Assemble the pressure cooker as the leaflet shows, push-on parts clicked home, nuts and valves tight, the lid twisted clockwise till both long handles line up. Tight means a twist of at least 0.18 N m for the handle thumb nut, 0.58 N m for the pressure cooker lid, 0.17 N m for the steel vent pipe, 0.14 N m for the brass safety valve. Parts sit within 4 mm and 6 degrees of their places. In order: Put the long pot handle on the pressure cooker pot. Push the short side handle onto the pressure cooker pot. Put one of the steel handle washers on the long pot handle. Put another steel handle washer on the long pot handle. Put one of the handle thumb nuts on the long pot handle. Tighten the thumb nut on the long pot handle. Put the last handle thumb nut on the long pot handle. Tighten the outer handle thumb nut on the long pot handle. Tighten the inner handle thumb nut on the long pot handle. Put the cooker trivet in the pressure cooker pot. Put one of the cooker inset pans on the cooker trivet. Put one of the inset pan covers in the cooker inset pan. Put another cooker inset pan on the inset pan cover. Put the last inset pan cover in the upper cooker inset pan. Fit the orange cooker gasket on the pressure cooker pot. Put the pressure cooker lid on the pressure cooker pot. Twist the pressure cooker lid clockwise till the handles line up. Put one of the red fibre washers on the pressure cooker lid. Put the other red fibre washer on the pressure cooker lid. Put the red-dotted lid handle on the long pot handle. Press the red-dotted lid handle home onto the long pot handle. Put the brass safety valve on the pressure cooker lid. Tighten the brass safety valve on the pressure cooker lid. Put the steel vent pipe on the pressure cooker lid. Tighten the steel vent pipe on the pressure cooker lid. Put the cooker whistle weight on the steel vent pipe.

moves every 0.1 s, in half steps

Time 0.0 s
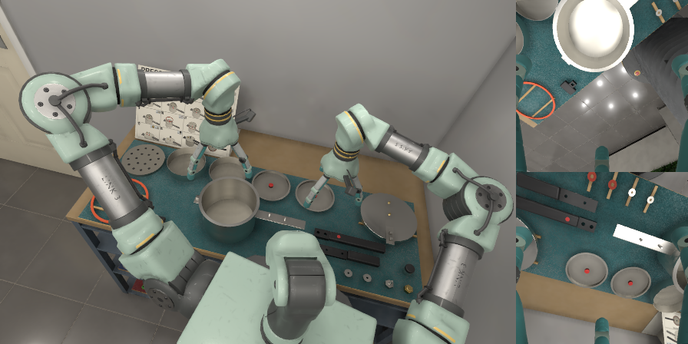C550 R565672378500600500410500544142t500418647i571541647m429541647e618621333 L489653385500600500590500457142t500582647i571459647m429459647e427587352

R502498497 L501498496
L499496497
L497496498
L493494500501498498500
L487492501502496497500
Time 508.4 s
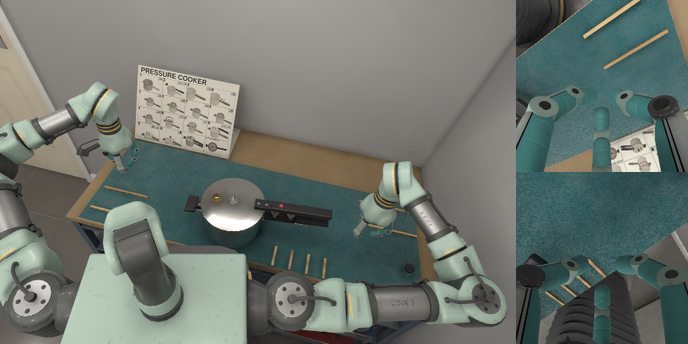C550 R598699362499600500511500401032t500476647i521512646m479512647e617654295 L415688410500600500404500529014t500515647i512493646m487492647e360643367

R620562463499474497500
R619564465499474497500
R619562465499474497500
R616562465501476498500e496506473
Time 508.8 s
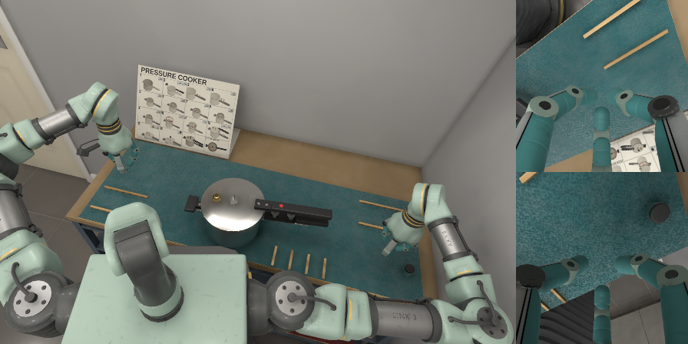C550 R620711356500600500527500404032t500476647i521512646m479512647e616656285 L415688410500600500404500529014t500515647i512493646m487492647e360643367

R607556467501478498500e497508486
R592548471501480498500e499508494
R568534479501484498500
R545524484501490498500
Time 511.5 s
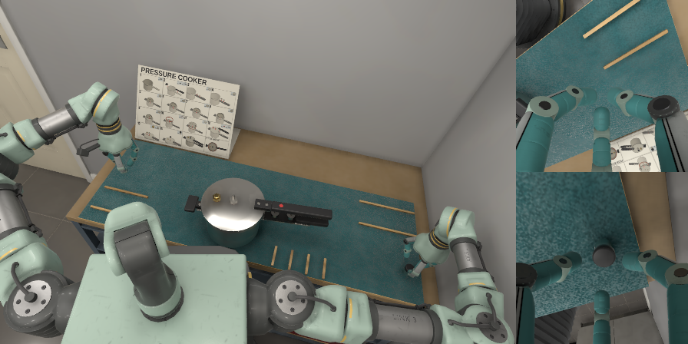C550 R639725349500600500542500409048t500468647i528516646m472516647e616658283 L415688410500600500404500529014t500515647i512493646m487492647e360643367

R496558488
R496550492e499512504
R498536496
R498526499
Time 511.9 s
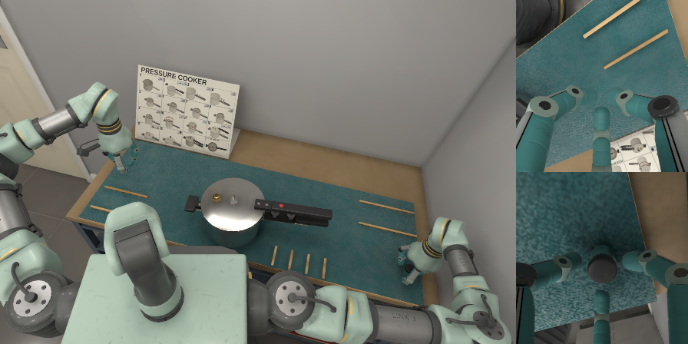C550 R639735347499600500542500409048t500468647i528516646m472516647e616660283 L415688410500600500404500529014t500515647i512493646m487492647e360643367

R498518499
hold
hold
hold
Rt500505500i497498500m504498500
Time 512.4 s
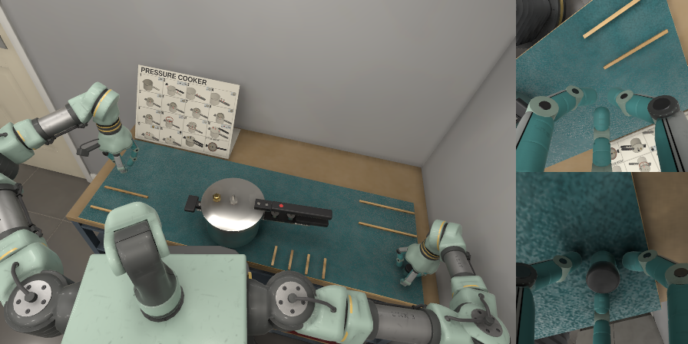C550 R639738347500600500542500409048t500468647i528516646m472516647e616660284 L415688410500600500404500529014t500515647i512493646m487492647e360643367

Rt500513500i490494500m511494500
Rt500513500
Rt500506500i490494500m510494500
Ri499499500m505497500
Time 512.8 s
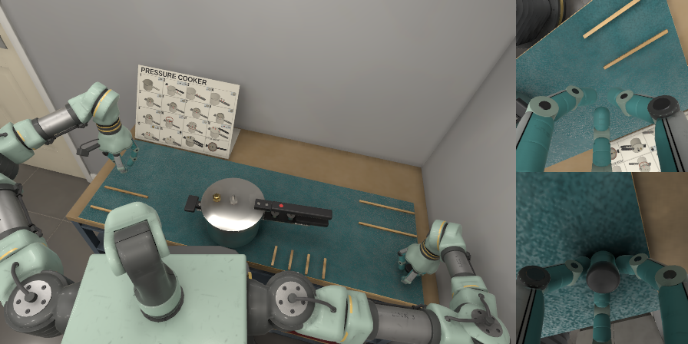C550 R639738347500600500542500409027t500479647i520512647m482510647e616660284 L415688410500600500404500529014t500515647i512493646m487492647e360643367

Rt500507497i494496497m505497497
Rt500517492i483489490m515491490
Rt500525487i473483482m525486482
R499494497t500525486i471480479m523487482
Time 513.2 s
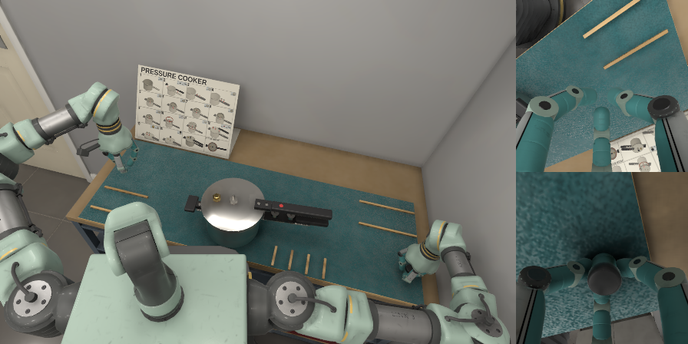C550 R639738347500600500542500409017t500482646i517513646m491505642e616660283 L415688410500600500404500529014t500515647i512493646m487492647e360643367

R499486497t500522488i475480482m516491489
R497476498t500517491i482482487m509495494
R483458503m509495495
R464442510i483481487
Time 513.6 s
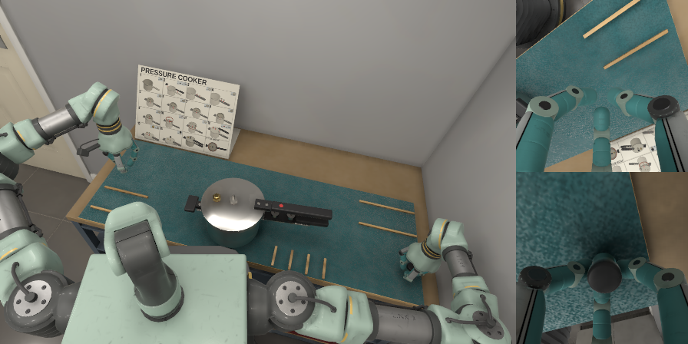C550 R638735347499600500542500409016t500482646i516513646m492504641e616659283 L415688410500600500404500529014t500515647i512493646m487492647e360643367

R434426518t500518491i482480486m511494494
R411418524t500521489i479478483m514493491e501494503
R393412529t500523487i476476481m516491489e503494514
R386410531t500524486i475476479m517491488e504492529
